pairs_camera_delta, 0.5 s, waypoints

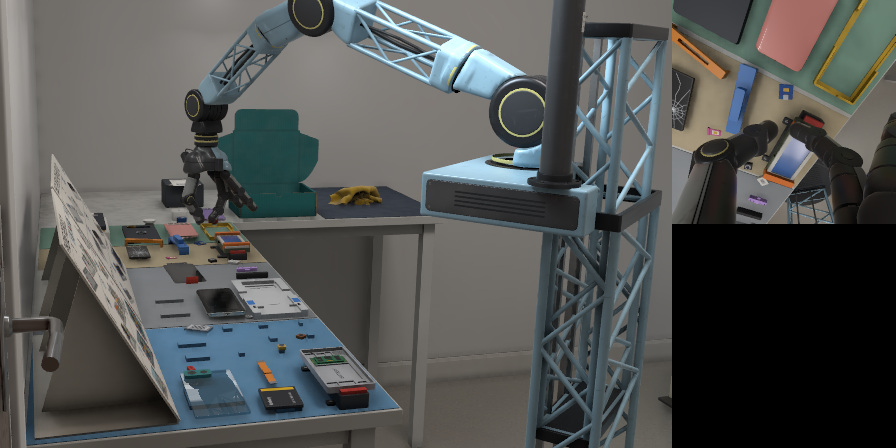R -330 -24 2232, -3 98 21, 75 -12 65, 13, tips 0 -19 176, 30 123 158, 0 17 178, -30 124 157. Base. Camera 1336, 3 -98 -21

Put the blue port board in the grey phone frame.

position x=-11 y=+26 z=+31 rotation rx=+0.0 ry=+6.8 rz=+2.0 grip=-1 thumb thumb_x=+0 thumb_y=+0 thumb_z=+0 index index_x=+0 index_y=+2 index_z=-1 middle middle_x=+0 middle_y=+0 middle_z=+0 ring ring_x=+0 ring_y=+0 ring_z=+0 | base forward=+0 left=+0 turn_left=+0.0
